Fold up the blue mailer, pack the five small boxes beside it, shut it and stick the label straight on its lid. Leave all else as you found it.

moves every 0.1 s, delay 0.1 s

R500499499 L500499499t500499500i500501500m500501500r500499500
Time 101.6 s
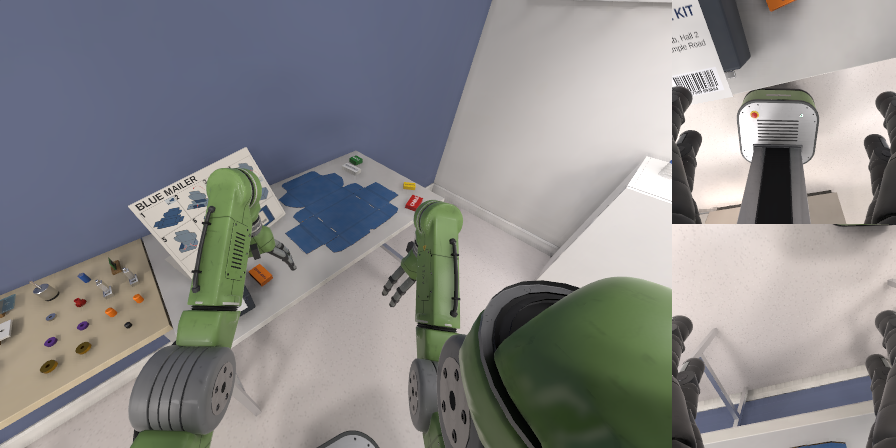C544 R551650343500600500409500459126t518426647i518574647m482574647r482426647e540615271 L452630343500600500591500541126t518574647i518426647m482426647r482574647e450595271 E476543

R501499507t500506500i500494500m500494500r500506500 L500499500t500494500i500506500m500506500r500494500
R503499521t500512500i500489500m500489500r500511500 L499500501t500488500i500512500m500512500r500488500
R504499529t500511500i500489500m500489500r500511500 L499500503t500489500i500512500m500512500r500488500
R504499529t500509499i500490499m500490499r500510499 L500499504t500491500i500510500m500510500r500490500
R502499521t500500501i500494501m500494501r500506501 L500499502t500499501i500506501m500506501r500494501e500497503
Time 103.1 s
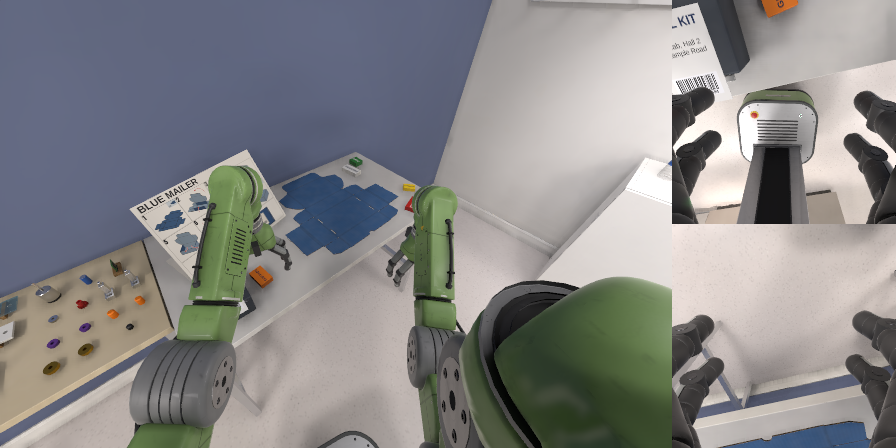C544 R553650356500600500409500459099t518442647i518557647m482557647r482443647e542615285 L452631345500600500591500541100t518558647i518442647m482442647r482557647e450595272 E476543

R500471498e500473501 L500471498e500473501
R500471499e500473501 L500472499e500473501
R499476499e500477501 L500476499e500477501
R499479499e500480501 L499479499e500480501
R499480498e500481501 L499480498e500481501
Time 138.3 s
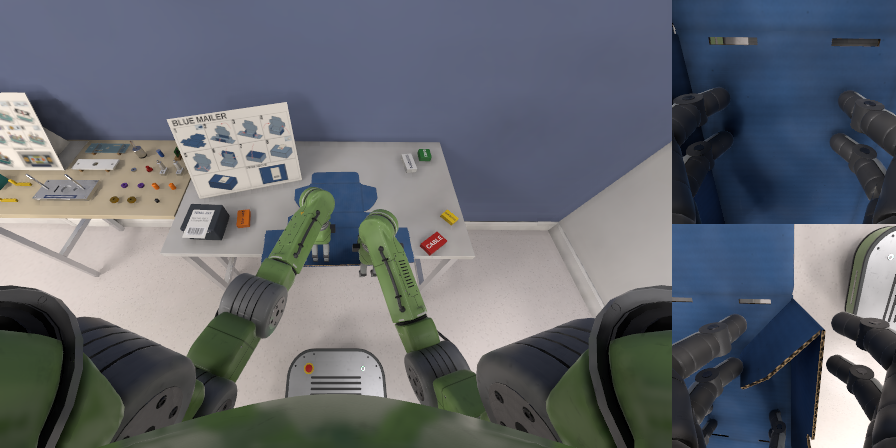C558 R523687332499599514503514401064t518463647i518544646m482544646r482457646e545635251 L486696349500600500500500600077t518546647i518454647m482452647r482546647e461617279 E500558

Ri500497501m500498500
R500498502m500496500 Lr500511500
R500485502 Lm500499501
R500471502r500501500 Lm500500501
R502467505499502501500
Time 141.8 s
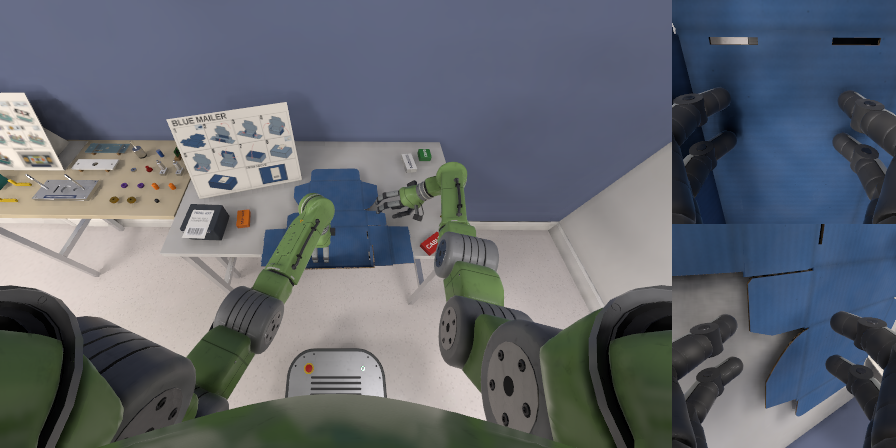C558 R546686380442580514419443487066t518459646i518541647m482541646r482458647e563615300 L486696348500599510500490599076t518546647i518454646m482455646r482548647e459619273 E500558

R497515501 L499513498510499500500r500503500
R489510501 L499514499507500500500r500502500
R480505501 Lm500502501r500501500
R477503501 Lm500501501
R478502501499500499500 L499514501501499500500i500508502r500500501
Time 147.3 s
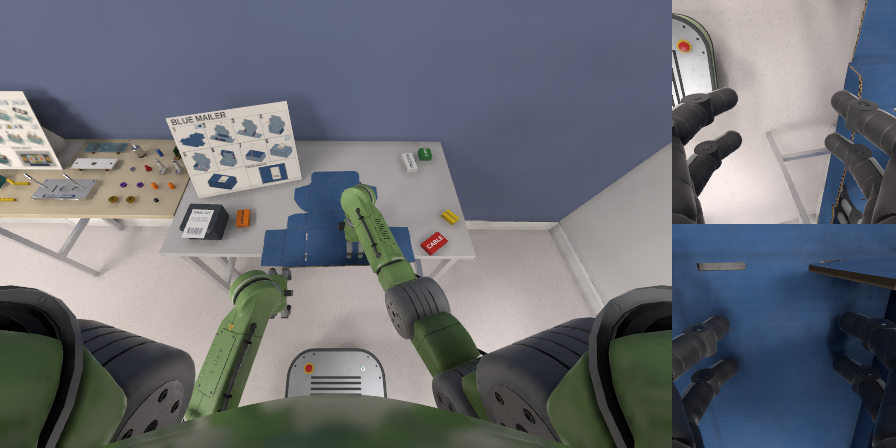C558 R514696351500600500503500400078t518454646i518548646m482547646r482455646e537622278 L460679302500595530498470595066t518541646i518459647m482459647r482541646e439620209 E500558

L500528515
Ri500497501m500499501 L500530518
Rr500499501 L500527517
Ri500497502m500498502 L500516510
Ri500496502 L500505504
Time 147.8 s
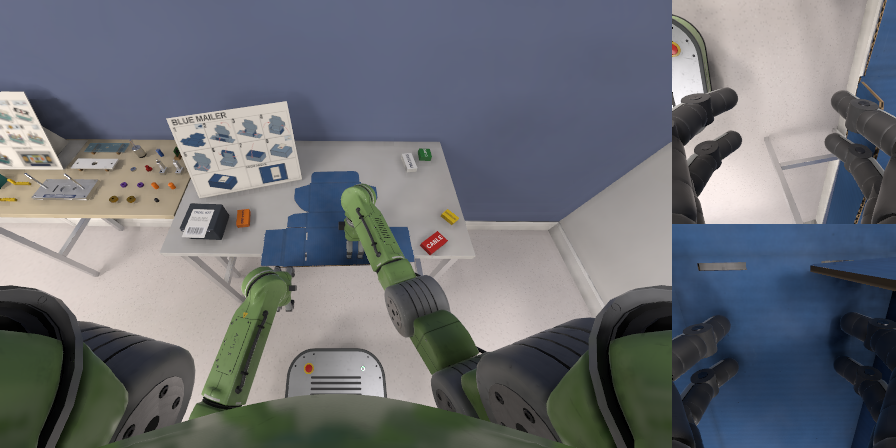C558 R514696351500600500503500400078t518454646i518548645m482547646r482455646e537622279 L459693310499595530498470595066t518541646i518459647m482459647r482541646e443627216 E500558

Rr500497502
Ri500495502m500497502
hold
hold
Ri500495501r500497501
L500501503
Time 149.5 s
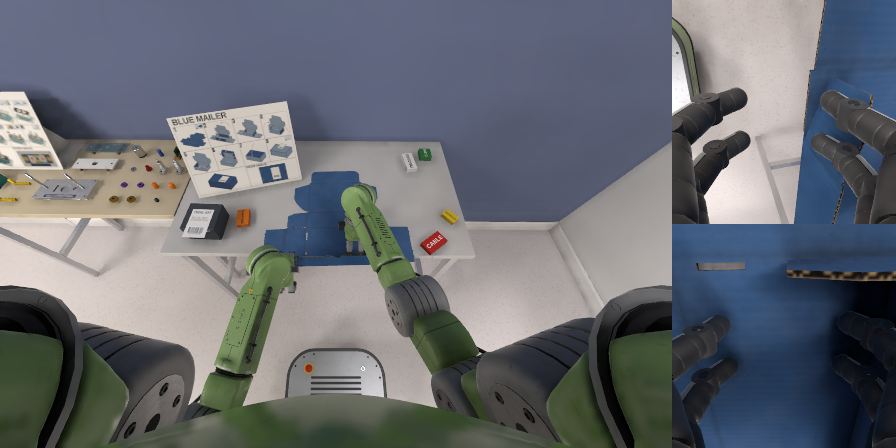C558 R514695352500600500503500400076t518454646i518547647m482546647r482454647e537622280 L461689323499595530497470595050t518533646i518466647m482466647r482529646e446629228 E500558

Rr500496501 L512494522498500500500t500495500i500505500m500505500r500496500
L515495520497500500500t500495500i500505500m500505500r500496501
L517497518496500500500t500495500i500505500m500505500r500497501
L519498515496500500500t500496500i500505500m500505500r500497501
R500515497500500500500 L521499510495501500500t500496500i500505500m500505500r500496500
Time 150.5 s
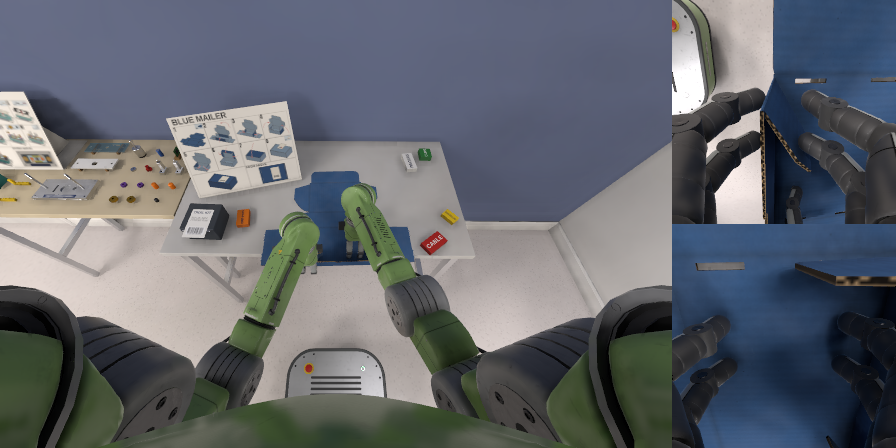C558 R514696351500600499503499400076t518454646i518546647m482546647r482454646e537622280 L477686331499599516497484599023t518519646i518480647m482476647r482520647e451628250 E500558

Rr500496501 L502501502t500496500
Rm500499501 L500501504t500495500
Ri500493501 L499501504t500494500
Lt500495500
L500501503t500495500
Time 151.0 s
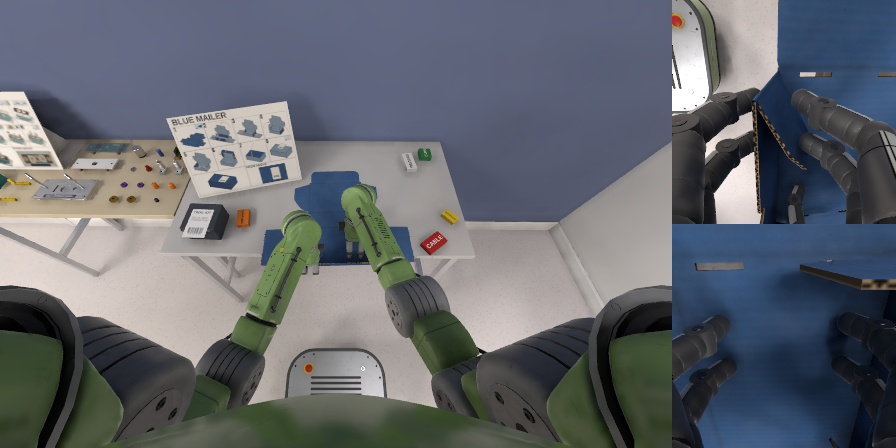C558 R514696351500600500503500400076t518454646i518546646m482545646r482453646e537622279 L478686331500599514497486599019t519512647i518478647m482475647r482520647e451628251 E500558

Lt500495500
Lt500495500
Ri500492502r500497502 Lt500498498i500507498m500506498r500495498
Lt500493495i500517494m500516495r500484495
Lt500486491i500528488m500527489r500474488
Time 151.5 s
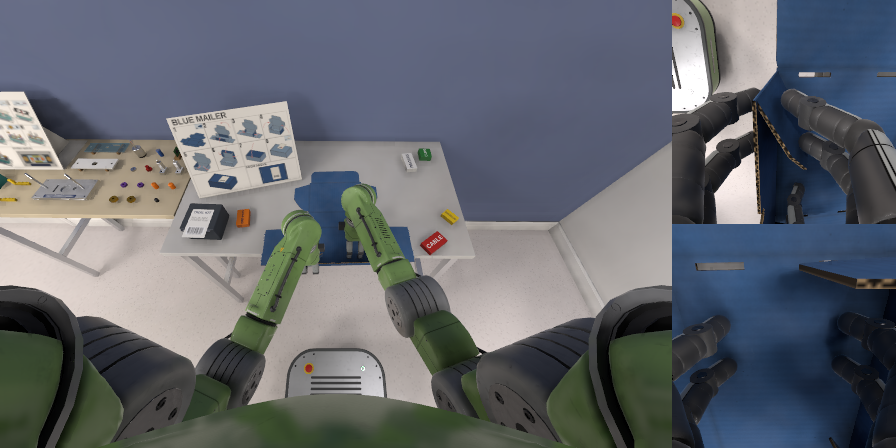C558 R514696351500600500503500400076t518454646i518547646m482546646r482454646e537622279 L478686331500599514497486599010t519505646i518479647m482477646r482519646e451628251 E500558

Rm500500501 Lt500483490i500530485m500529487r500471486
Li500524488m500521490r500481490
Rr500496501 L500499502t500489494i500518492m500515494r500487494
Lt500496498i500506498m500505498r500496498
Ri500491501 Lt500501500i500499500m500499500r500501500
Lt500502500i500499500m500499500r500502500
Lt500502500i500499500m500499500r500502500
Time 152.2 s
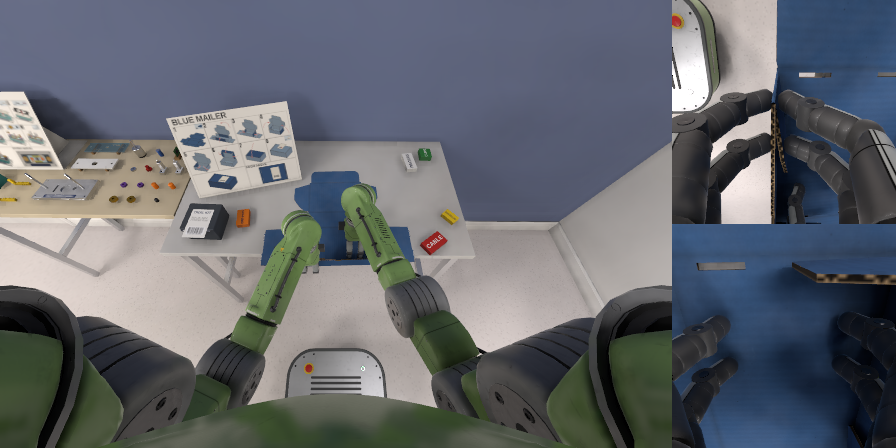C558 R514695351500600500503500400076t518454646i518547647m482546647r482454647e537622279 L478686331500599514497486599002t518503644i518485645m482485644r482508643e451628251 E500558

Rr500496500 Lt500503500i500499500m500499500r500502500
Lt500508501i500495500m500494500r500507501
Lt500519502i500486500m500485501r500517502
Ri500491501 Lt500523502i500477500m500476501r500527502
Rr500496501 Lt500524501i500475500m500477501r500534501
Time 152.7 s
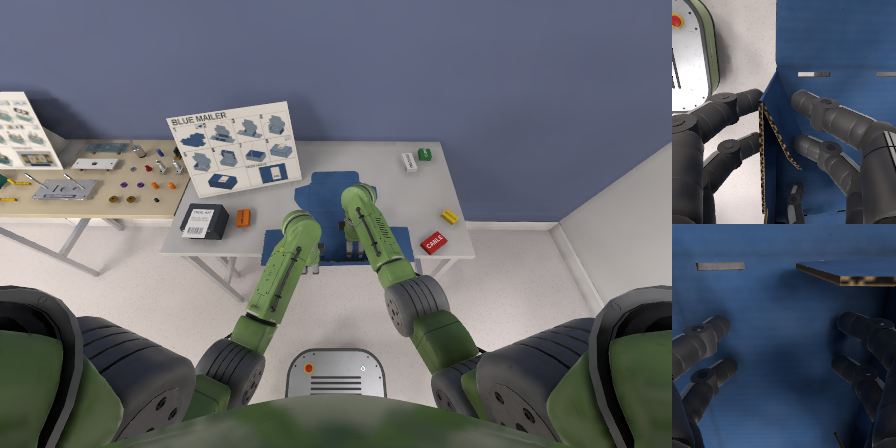C558 R514695351500600500503500400076t518454646i518547647m482546647r482454646e537622279 L478686331500599514497486599025t518517645i518476645m482475645r482520644e451628251 E500558

Lt500519501i500482501m500482501r500524501
Lt500512501i500493501m500492501r500510501
Li500500501m500499501r500500501
Ri500490501 Li500504500m500503500r500497501
L500498501t500501500i500503500m500504500
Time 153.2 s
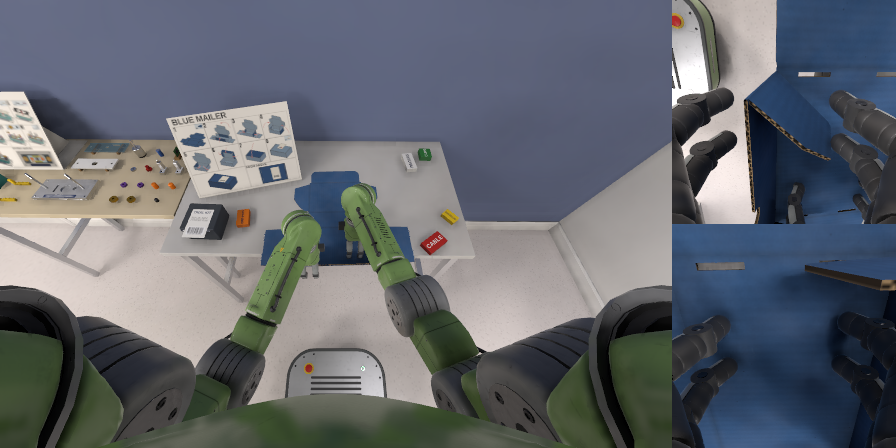C558 R514695351500600500503500400076t518454646i518547647m482546647r482454646e537622280 L478686331500599514497486599068t518540647i518456647m482455647r482546646e451628251 E500558

L500485501r500497501
L499471502m500502500r500498500
Ri500490500m500501500 L497467506499498499500
L494470510498494497500r500499500
L489483517496490495500r500498500
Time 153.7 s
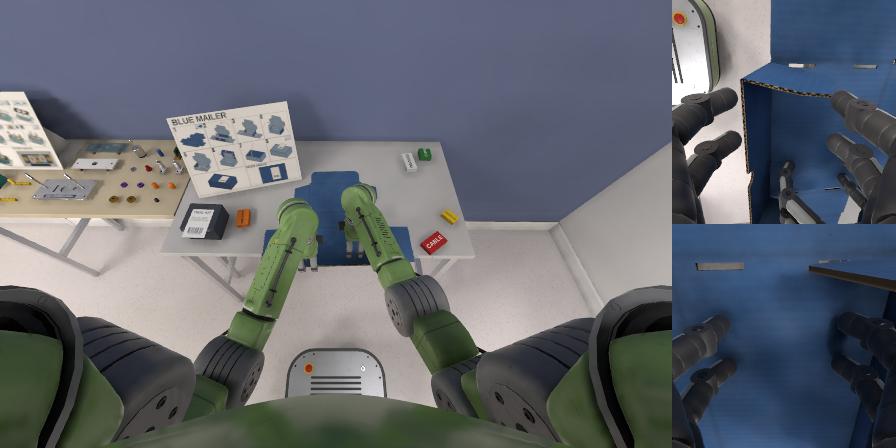C558 R514696351500600500503500400076t518454646i518546646m482545647r482454646e537622280 L477674333501599514494486599066t518541647i518459647m482459647r482543647e452625252 E500558

L485495523495487494500
L483500525495485493500
L482501525495485492500
Ri500490501 L482501525496485492500
L482501525496484492500
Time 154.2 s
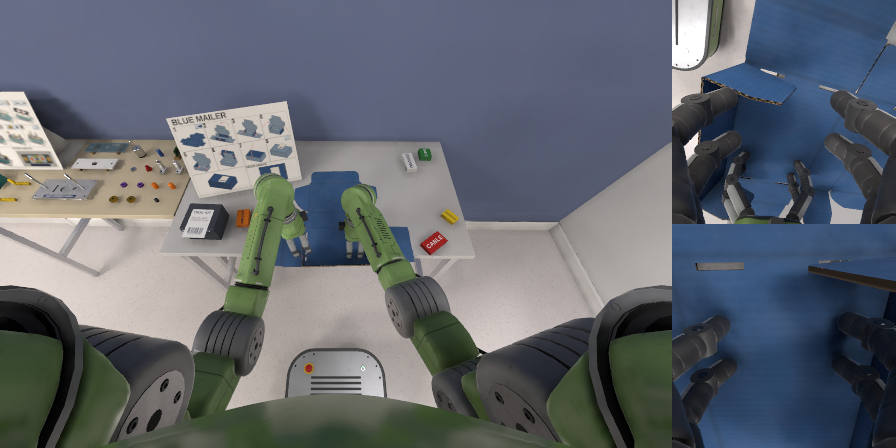C558 R514696351500600500503500400076t518454646i518546646m482546646r482454646e537622279 L469671344512599506468498595066t518541647i518459647m482459647r482541647e452621264 E500558

Rm500502501 L482501524496484492500
L482501524496485492500
L483501524496485492500
L484502524496485493500
L485502522496485493500
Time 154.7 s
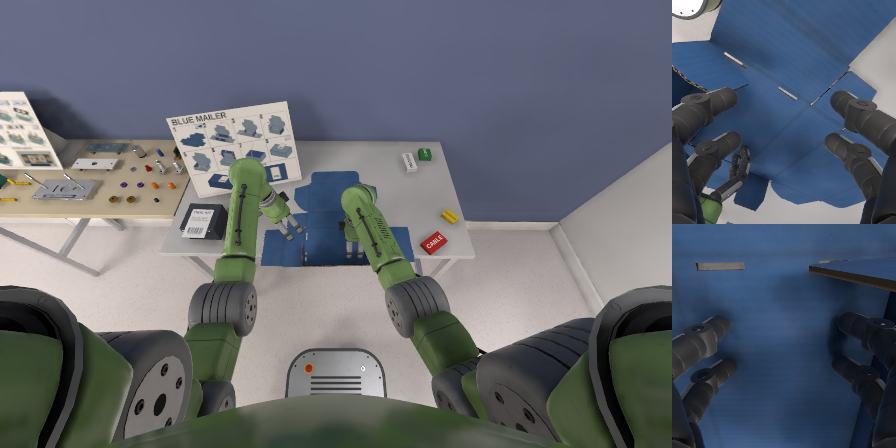C558 R514696351500600500503500400076t518454646i518547646m482546646r482454646e537622279 L461671355524597504444511582066t518541647i518459647m482459647r482541647e448617277 E500558

L488503520496485492500
L492504517496484492500
Ri500489502 L494505515496484493500
R501515497 L496506514496485492500
L497507513496485492500
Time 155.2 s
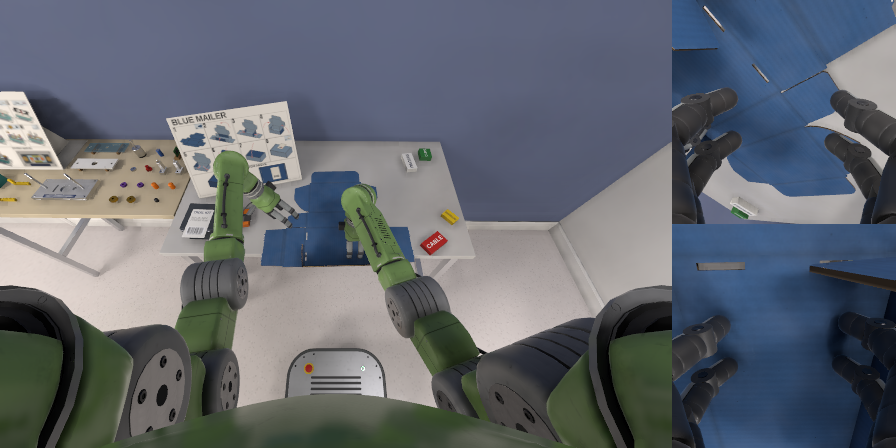C558 R514696351500600500503500400077t518454646i518547646m482546646r482454647e537622279 L455673366539592505425528559066t518541647i518459647m482459647r482541647e443614286 E500558

Ri500488501 L497507513496485492500
Rm500501501 L497507513496484493500
L497506513496484493500
L498506512496485492500
Rr500495501 L498507513496485492500
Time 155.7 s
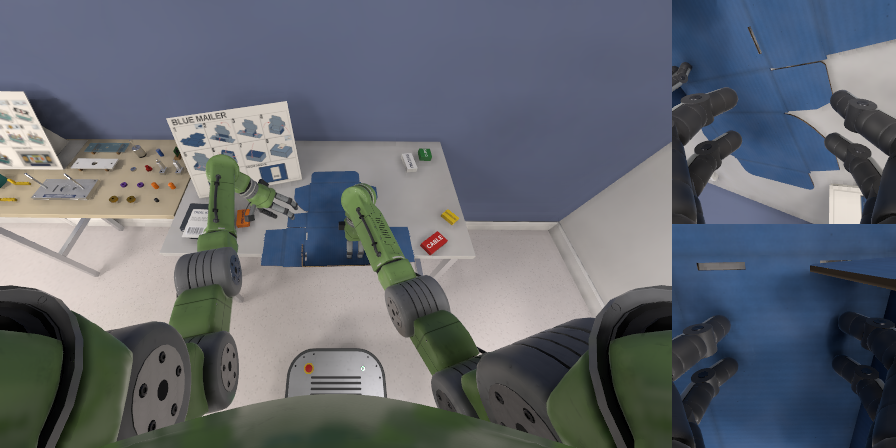C558 R514695351500600500503500400077t518454646i518547647m482546647r482454647e537622279 L454676372550586510417545532066t518541647i518459647m482459647r482541647e439613291 E500558

L498507513496485492500
Ri500487501 L498506511496487493500
L498506508497489495500
R501515496504500500500 L500510505
R501514495508500500500 L501515502
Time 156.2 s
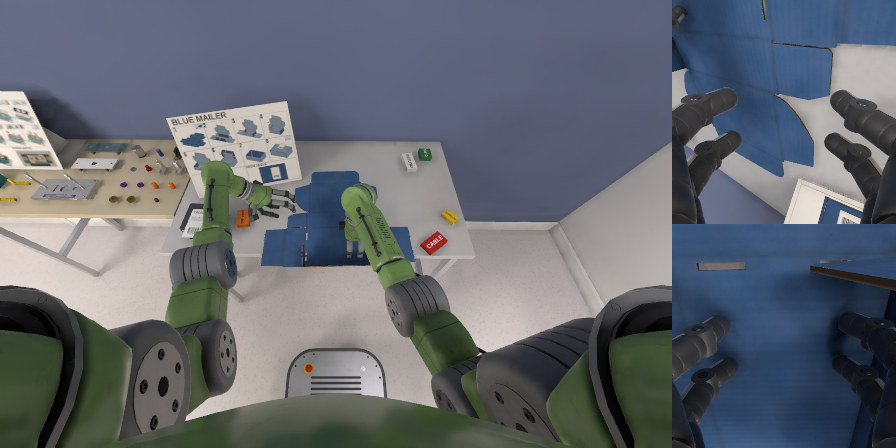C558 R514695351500600500503500400077t518454646i518547647m482546647r482454647e537622279 L453679378557580517418557509066t518541647i518459647m482459647r482541647e436612294 E500558

R501513495512501500500r500496500 L502518501500500500500
R501513495514501500500 L501519501
R501514496513500500500r500498500 L501518501
R501514497511500500500i500487501r500499500 L503515501
R501515498508501501500m500502501r500501500 L511510501
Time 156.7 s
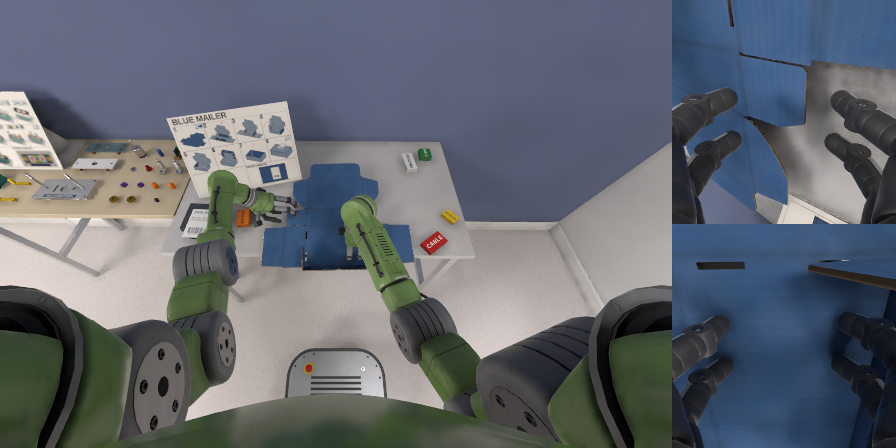C558 R514694351500599517503517401076t518454646i518546647m482545646r482450647e539625269 L453688378558580517418557509066t518541647i518459647m482459647r482541647e436615297 E500558

L519505503
Ri500488501r500503500 L523503502
Rm500503501 L523502502t500501500
R501517501500501500500r500504499 L517499503498499502500
R501518501496501500500r500505499 L512494504496499504500
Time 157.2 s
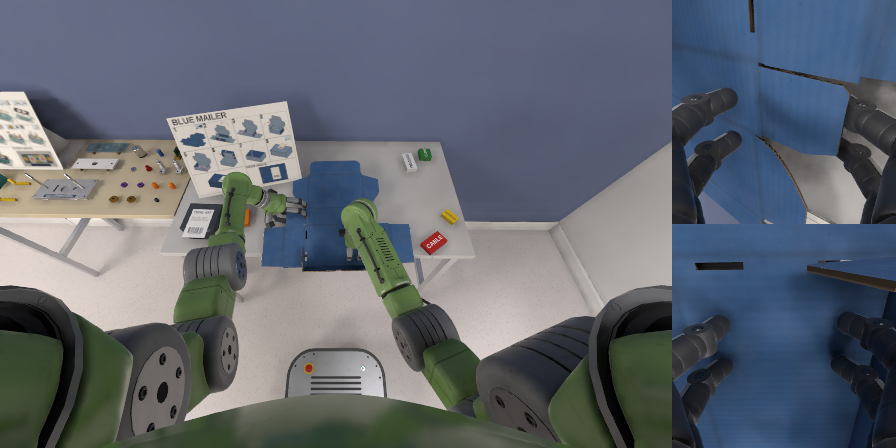C558 R514694350500598520503520402075t518454646i518546646m482545646r482450647e540626267 L462690378557580517418556509065t518540647i518459647m482459647r482541647e440616296 E500558

R501519502492500500500m500504501r500506499 L513491504496498507500
R501519502490500501500r500506500 L516491504497498509500
R501518500492501501500 L515493503498499509500
R501517499495501500500r500505501 L513495502499499508500
R501515497498501500500 L515496501499499509500
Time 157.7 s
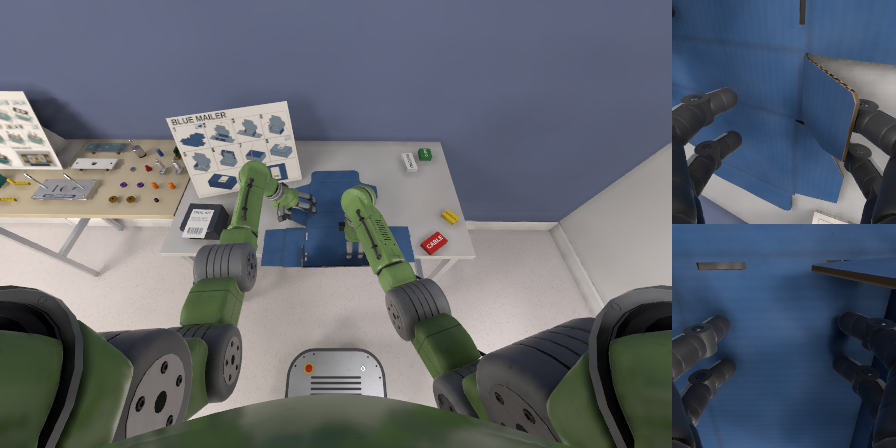C558 R514695351500600502503502400077t518454646i518547646m482547646r482453645e537622277 L469686379545588514411545503067t518542647i518459647m482459647r482542647e446614295 E500558

L518498501499499512500
Ri500485500m500501501r500503502 L523501501499498515500
Rm500501501 L527504502500498516500r500497500
Rm500501501 L528508502500498515500
Rm500500501r500504502 L526512502499498513500t500499500
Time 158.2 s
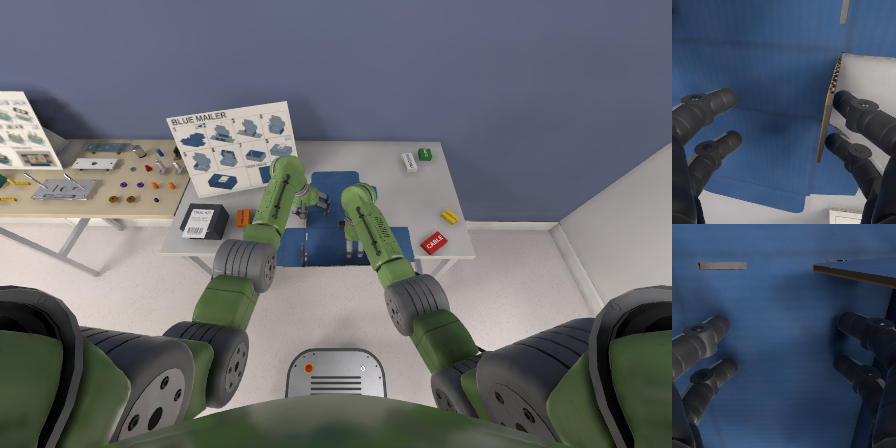C558 R514696351500600499503499400076t518454646i518547647m482547647r482454646e537621279 L479686380523596514403523500067t518542647i518459647m482459647r482542647e456612296 E500558

L521514501499498511500t500498500r500500499
L517514501500499509500r500501500
L513515501500499507500r500501500
L510514501500499505500
Rm500499501 L506509501t500497499
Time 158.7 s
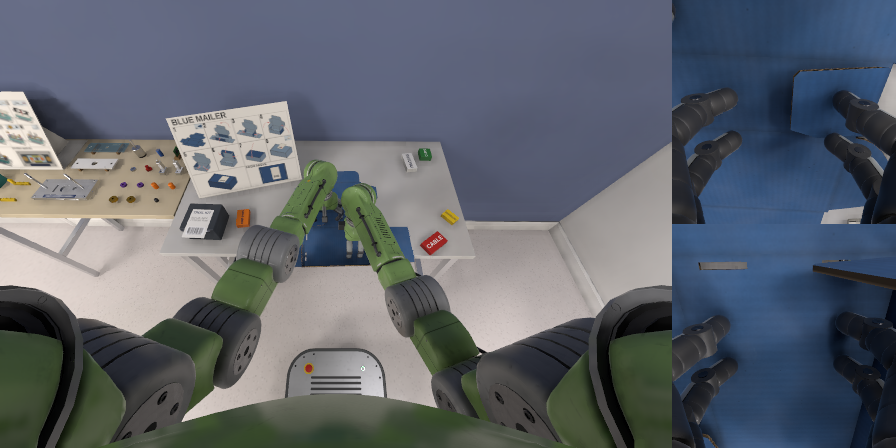C558 R514695351499600500503500400075t518454646i518545646m482547647r482454647e537621279 L490693380501599514400502497067t518542647i518459647m482459647r482541647e466610301 E500558

hold
Rr500504501
Ri500489501 L500504500500500499500t500494500
L500502500i500503500m500503500r500497500
Ri500490501 L498495500500500497500t500491501i500508500m500508500r500492500
Rm500499500 L494486501501500495500t500487501i500512500m500512500r500488500
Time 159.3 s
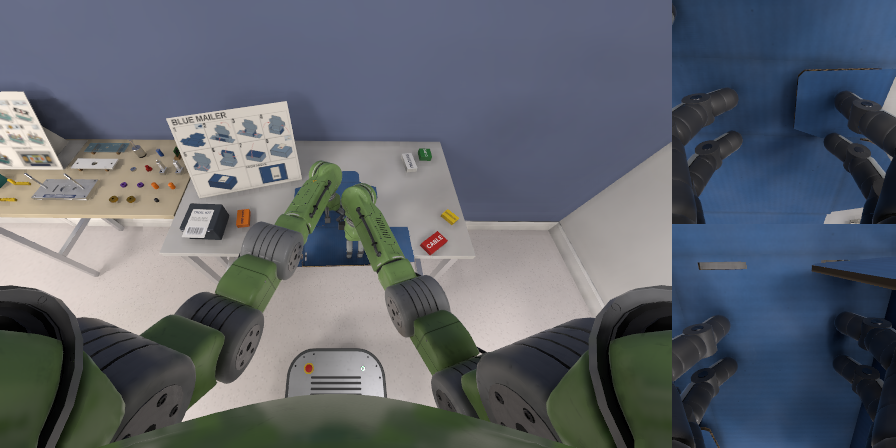C558 R514695351500600500503500400074t518454646i518544647m482547647r482454647e537621279 L491694380499599514400499497068t518543646i518459647m482459647r482541647e468609302 E500558

L484483505t500488500i500512500m500512500r500488500
Rm500498500r500503500 L475485509t500488500i500512500m500512500r500488500
Ri500490500m500498500 L468489514500500501500t500494500i500505500m500505500r500495500
R501515496 L465493516500500502500t500493499i500510498m500510498r500490498
Ri500492501 L469496513500500502500t500492498i500511497m500512497r500488497
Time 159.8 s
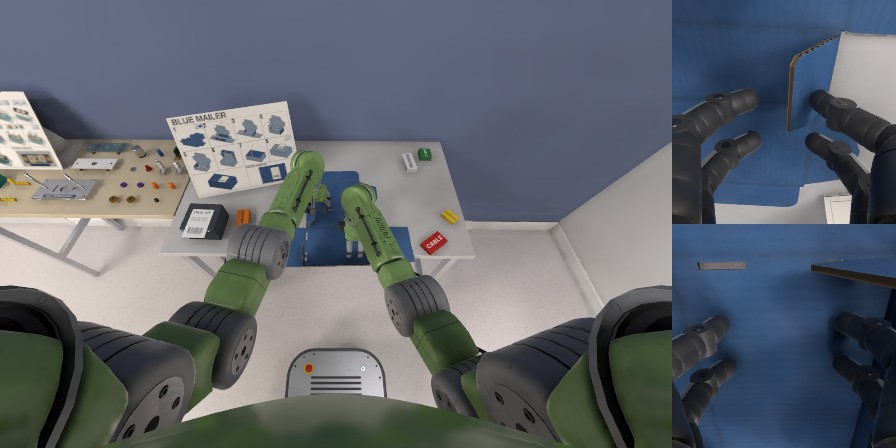C558 R514695351500600500503500400074t518454646i518544646m482547646r482453646e537621279 L481686384503599515400503497035t518526647i518475647m482475647r482525647e462608302 E500558

R501513496r500504501 L477497510500500502500t500491498i500512497m500512497r500488497
R501504496m500497500 L488499505t500498500i500500501m500500501r500500501
R500496496500503500500m500497500 L496499502t500495499i500507499m500507499r500493499
R498494498501509500500i500494501m500499500 L500499499t500503501i500495502m500495502r500505502
R496494499501514500500i500502500m500501500r500501500
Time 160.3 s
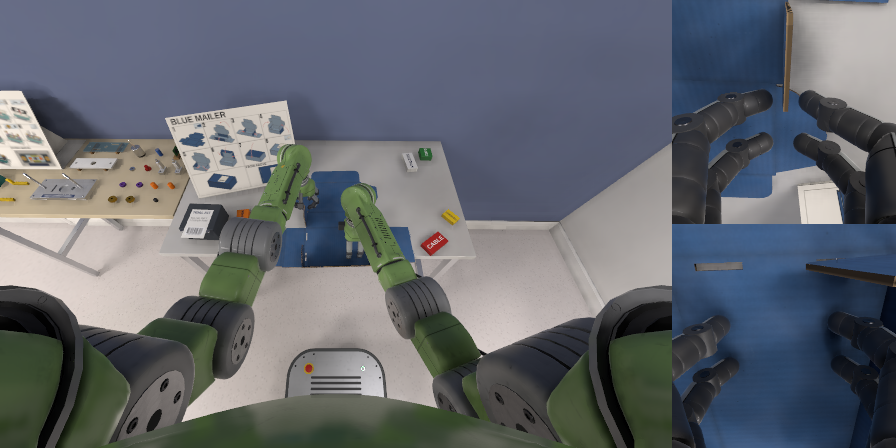C559 R514695349500600499501499400069t518454646i518539647m482545646r482455647e537621277 L470685387500599515400501497018t518518645i518484645m482484645r482516645e458606303 E500558

R495496499500516500500i500507499r500498499 Lt500504502i500494502m500494502
R494498500500517500500i500508499 Lt500501501
R494499502500518500500r500498500
R495500502500519500500
R495499501500518500500r500499500
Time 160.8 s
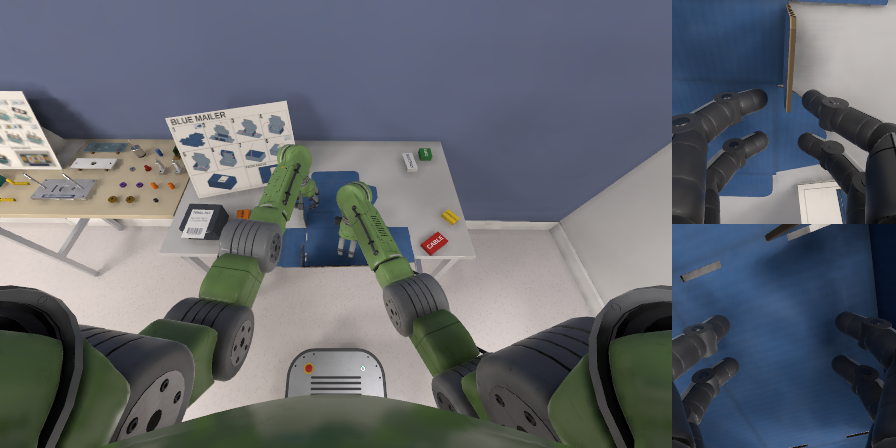C559 R511693350500600500468500405075t518454646i518545647m482546646r482455646e536619278 L470685387500599515400501497024t518520647i518480647m482480647r482519646e458607303 E500558

R494499501500518500500
R494499501501518500500
R494499500501518500500
R494499501500518500500
R495499501500517500500
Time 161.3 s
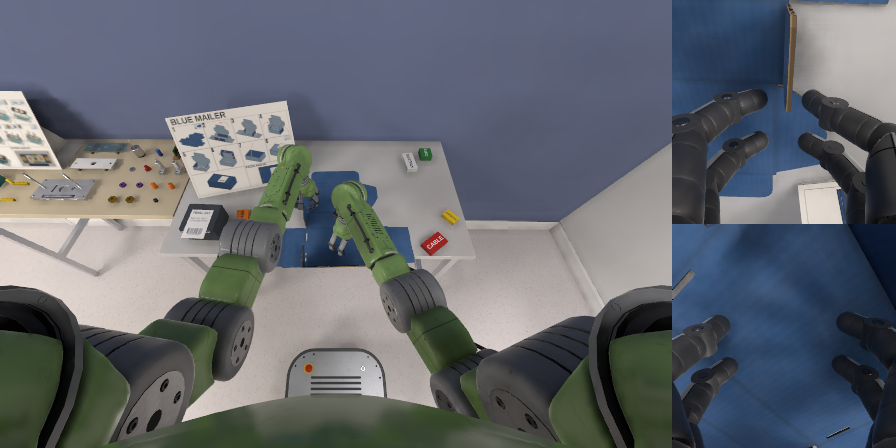C559 R507693351500600500437500422076t518454646i518546647m482546646r482454646e534618279 L470685387500599515400501497024t518520647i518480647m482480647r482519646e458607303 E500558

R495500501500517500500
R494500501500518500500
R494500501500518501500
R494499501500518501500
R495499500500518500500
